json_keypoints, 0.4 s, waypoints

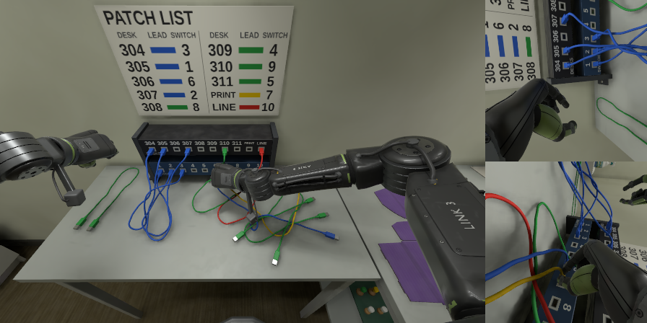R 553 63 883, 82 1 -58, -1 100 0, 0, tips 17 39 124, 17 54 125, 6 45 63, -10 42 56, -22 42 51. L 493 407 1012, 44 55 -71, -78 63 0, 16, tips 15 -25 124, 15 -68 125, 6 -44 74, -10 -40 66, -22 -39 59. Base. Head 0 42. Camera 102 1 1353, 75 0 -66, 0 -100 0
{"right": {"points": [454.7, 61.6, 952.7, 552.7, 52.8, 883.4, 552.5, 72.8, 883.4], "thumb": [16.8, 38.6, 124.1], "index": [16.9, 54.0, 124.9], "middle": [6.5, 44.9, 63.4], "ring": [-9.6, 41.9, 56.0], "little": [-21.6, 41.8, 51.0]}, "left": {"points": [440.0, 340.8, 1097.5, 479.3, 417.7, 1012.3, 507.2, 395.4, 1012.5], "thumb": [14.6, -25.2, 124.2], "index": [15.2, -68.1, 125.3], "middle": [6.3, -43.7, 73.8], "ring": [-10.2, -40.4, 66.0], "little": [-21.5, -39.3, 59.3]}, "base": [0.0, 0.0, 0.000], "head": [0.000, 0.726]}

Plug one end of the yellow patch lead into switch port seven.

{"right": {"points": [459.7, 61.3, 952.8, 558.5, 51.6, 884.6, 558.5, 71.6, 884.7], "thumb": [17.9, 61.6, 114.1], "index": [21.0, 33.0, 114.9], "middle": [6.5, 44.9, 63.2], "ring": [-10.6, 42.9, 56.9], "little": [-20.9, 40.8, 51.6]}, "left": {"points": [442.1, 341.1, 1096.6, 481.1, 418.0, 1011.3, 509.0, 395.7, 1011.4], "thumb": [14.5, -25.3, 124.2], "index": [14.5, -68.1, 125.1], "middle": [6.2, -43.9, 73.5], "ring": [-10.2, -40.4, 66.1], "little": [-21.2, -39.3, 59.3]}, "base": [0.2, 0.3, 0.000]}
